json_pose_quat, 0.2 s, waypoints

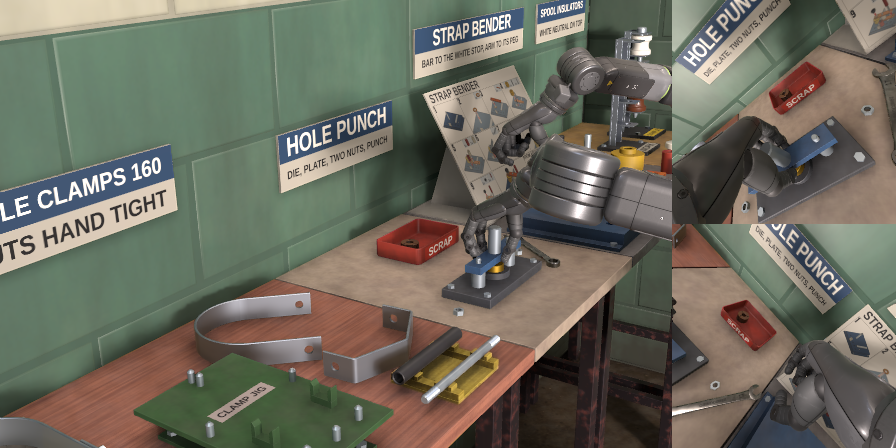R 535 -290 153, 0 0 -100, 100 0 0, 14, tips 17 26 106, 17 67 107, 6 43 74, -10 40 66, -21 39 60. L 535 -51 58, 5 -2 -100, -97 25 -6, 26, tips 15 -27 124, 21 -68 126, 4 -68 125, -13 -68 121, -28 -66 109. Base. Camera 247 1334 606, 37 -87 -33, -92 -38 -4
{"right": {"position": [0.535, -0.290, 0.153], "rotation": [0.001, 0.707, 0.707, -0.001], "gripper": 0.014, "thumb": [0.017, 0.026, 0.106], "index": [0.017, 0.067, 0.107], "middle": [0.006, 0.043, 0.074], "ring": [-0.010, 0.040, 0.066], "little": [-0.021, 0.039, 0.060]}, "left": {"position": [0.535, -0.051, 0.058], "rotation": [0.014, -0.612, 0.791, -0.025], "gripper": 0.026, "thumb": [0.015, -0.027, 0.124], "index": [0.021, -0.068, 0.126], "middle": [0.004, -0.068, 0.125], "ring": [-0.013, -0.068, 0.121], "little": [-0.028, -0.066, 0.109]}, "base": [0.000, 0.000, 0.000]}

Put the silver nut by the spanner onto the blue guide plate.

{"right": {"position": [0.536, -0.290, 0.153], "rotation": [0.001, 0.708, 0.706, -0.001], "middle": [0.006, 0.044, 0.074], "little": [-0.021, 0.039, 0.059]}, "left": {"position": [0.535, -0.050, 0.060], "gripper": 0.027, "index": [0.021, -0.069, 0.126], "middle": [0.004, -0.070, 0.125], "ring": [-0.013, -0.070, 0.121], "little": [-0.028, -0.068, 0.109]}}
